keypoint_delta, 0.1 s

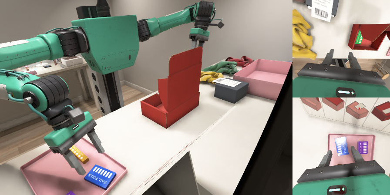R -183 327 286, 30 94 -14, -44 0 -90, 64. L 243 188 799, -19 97 -16, -73 -25 -64, 50. Base. Camera 1184, -4 46 89, 100 9 0

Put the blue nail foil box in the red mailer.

R505518499499501504496499495 L500500500 B500500500
